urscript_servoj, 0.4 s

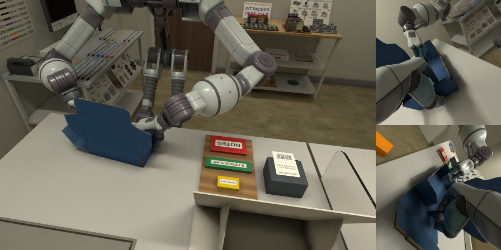R joints 55 39 -37 109 62 -61 -57, 697 -109 40, 45 0 -89, 3 100 2, 0, tips 23 46 133, 28 64 135, 9 55 78. L joints 77 44 -62 94 97 -65 -62, 674 114 28, 2 -8 -100, 12 99 -7, 22, tips 21 -29 153, 22 -87 155, 8 -56 97. Torso joints 432. Base. Camera 1353 363 681, -79 -11 -61, -16 99 3
servoj([0.9625, 0.6805, -0.6466, 1.9047, 1.0736, -1.0712, -0.9891]) # right
rq_move(255) # right
set_thumb([0.023, 0.046, 0.133]) # right
set_index([0.028, 0.064, 0.135]) # right
set_middle([0.009, 0.055, 0.078]) # right
servoj([1.3513, 0.7731, -1.0860, 1.6476, 1.6922, -1.1420, -1.0805]) # left
rq_move(207) # left
set_thumb([0.021, -0.029, 0.153]) # left
set_index([0.022, -0.087, 0.155]) # left
set_middle([0.008, -0.056, 0.097]) # left
set_torso([0.432])
set_base([0.000, 0.000, 0.0000])

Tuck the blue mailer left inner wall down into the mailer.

servoj([0.9643, 0.6789, -0.6489, 1.9005, 1.0641, -1.0738, -0.9847]) # right
set_thumb([0.026, 0.066, 0.122]) # right
set_index([0.033, 0.044, 0.120]) # right
servoj([1.3432, 0.7753, -1.0725, 1.6294, 1.7231, -1.1516, -1.0972]) # left
rq_move(214) # left
set_thumb([0.021, -0.031, 0.153]) # left
set_index([0.022, -0.086, 0.154]) # left
set_middle([0.008, -0.055, 0.108]) # left
set_base([0.000, 0.000, -0.0002])
